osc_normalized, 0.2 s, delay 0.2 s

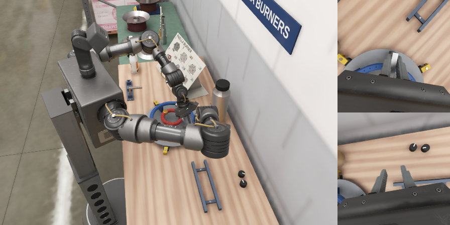R 521 -389 1068, 48 -14 -87, -28 -96 0, 36. L 486 -162 1031, 6 -42 -91, -99 -15 0, 13. Base. Camera -119 -965 2138, 36 61 -71, 86 -52 -1

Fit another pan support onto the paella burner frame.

[0.000, 0.000, 0.000, 0.000, 0.000, 0.000, 0.35, 0.002, -0.003, -0.018, 0.000, 0.000, 0.000, 1.00, 0.000, 0.000, 0.000]
